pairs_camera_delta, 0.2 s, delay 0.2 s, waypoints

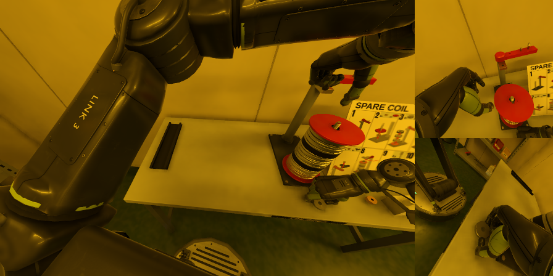R 393 232 496, 0 70 71, -100 -7 6, 22, tips 16 21 106, 17 71 107, 6 44 73, -10 40 65, -21 39 59. L 297 -107 321, 36 56 74, 14 76 -64, 29, tips 15 -16 125, 15 -77 125, 6 -43 74, -10 -41 66, -21 -39 60. Base. Head 17 45. Camera 513, 0 -70 -71

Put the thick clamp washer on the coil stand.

R: position x=+0 y=-1 z=+0 grip=-16 thumb thumb_x=+1 thumb_y=+6 thumb_z=-1 index index_x=+1 index_y=-6 index_z=-1 middle middle_x=+0 middle_y=+0 middle_z=-4 ring ring_x=+0 ring_y=+0 ring_z=-4 little little_x=+1 little_y=+1 little_z=-4 | L: position x=+0 y=+0 z=+0 rotation rx=-0.1 ry=+0.3 rz=+0.3 grip=+1 thumb thumb_x=+0 thumb_y=+0 thumb_z=+0 index index_x=+0 index_y=+0 index_z=+0 middle middle_x=+0 middle_y=+0 middle_z=+0 ring ring_x=+0 ring_y=+0 ring_z=+0 little little_x=+1 little_y=+0 little_z=-2 | base forward=+0 left=+0 turn_left=+0.0
